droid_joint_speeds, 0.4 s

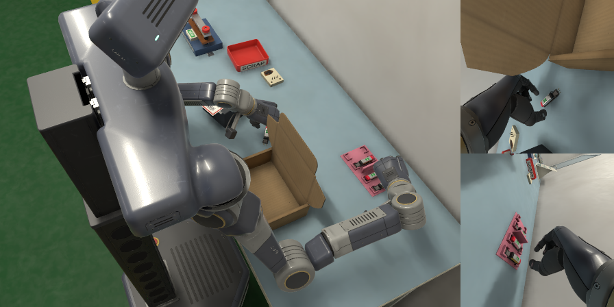R joints 38 39 -34 69 76 -71 -108, 619 -200 76, 62 18 -77, 1 97 24, 10, tips 15 29 125, 15 65 126, 6 43 74, -10 41 66, -21 39 59. L joints 85 24 -120 124 -1 -75 -1, 395 127 41, 23 30 -93, -80 60 0, 23, tips 15 -21 124, 15 -73 125, 6 -44 74, -10 -40 66, -22 -39 60. Torso joints 586. Base. Camera -37 -545 1032, 23 52 -82, 91 -42 -1

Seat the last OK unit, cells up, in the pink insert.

[0.00, 0.00, 0.00, 0.00, 0.00, 0.00, 0.00, 0.90, 0.000, 0.000, 0.000, 0.000, 0.000, 0.000, 0.000, 0.000, 0.000, 0.000, 0.000, 0.000, 0.000, 0.000, 0.000, 0.00, 0.00, -0.02, -0.01, -0.01, 0.01, 0.02, 0.77, 0.000, 0.000, 0.000, 0.000, 0.000, 0.000, 0.000, 0.000, 0.000, 0.000, 0.000, 0.000, 0.000, 0.000, 0.000, 0.000, 0.000, 0.000, 0.000]
